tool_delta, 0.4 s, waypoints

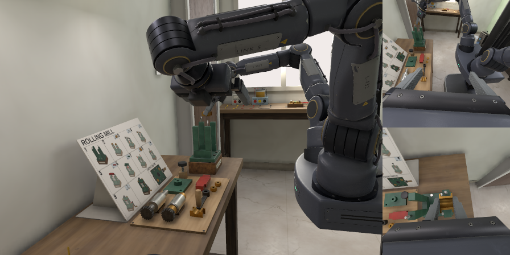R 65 205 1407, -49 86 15, 29 0 96, 30. L 57 70 657, 39 47 79, 90 -2 -43, 110. Base. Camera 459, -1 19 98, 100 5 0

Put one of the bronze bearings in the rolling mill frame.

R485500526499501501499 L500500500500500500500 B500500500
